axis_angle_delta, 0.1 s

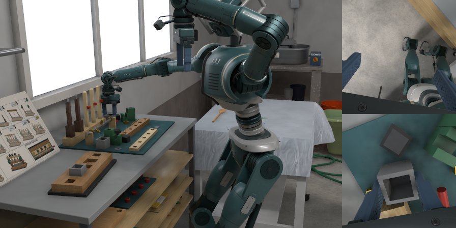R 538 -521 42, 0 0 -100, -85 53 0, 45. L 299 297 419, 0 0 -100, 0 -100 0, 110. Base. Camera 567 1598 613, -16 -95 -26, -98 17 -2

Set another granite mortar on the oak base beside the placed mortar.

right position: 0.0 0.0 0.8; gripper: 3.5
left position: 0.0 0.0 0.0
base: 0.0 0.0 0.0
